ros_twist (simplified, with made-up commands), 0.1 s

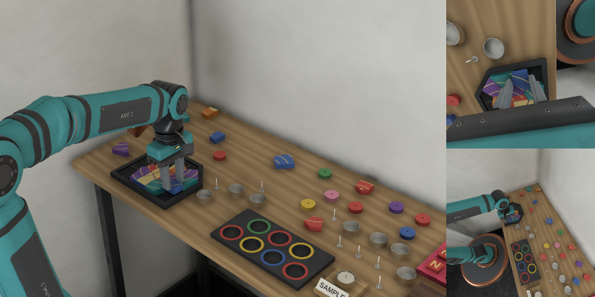R 473 95 42, 0 0 -100, -100 1 0, 34. Camera -423 -929 992, 61 58 -54, 67 -74 -3

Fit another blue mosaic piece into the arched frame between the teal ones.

twist: {linear: {x: -0.002, y: -0.001, z: -0.025}, angular: {x: 0.00, y: 0.00, z: 0.00}}
gripper: {position: 0.024}
